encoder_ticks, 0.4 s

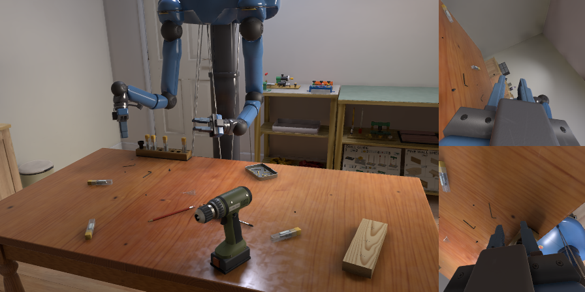R joints 21 5 112 17 -104 35, 487 -302 862, 29 19 -94, -71 -62 -34, 34. L joints 1 -16 99 114 -48 -53, 489 72 940, 71 -67 23, -50 -26 82, 28. Torso joints 656. Base. Camera 1910 695 1367, -89 -32 -32, -33 94 -3
2282,2100,3325,2239,864,2443,34,2060,1872,3177,3345,1502,1442,28,656,0,0,2048

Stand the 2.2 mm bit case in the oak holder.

2389,2318,2967,2291,770,2640,34,2060,1871,3177,3346,1501,1441,28,656,0,0,2048
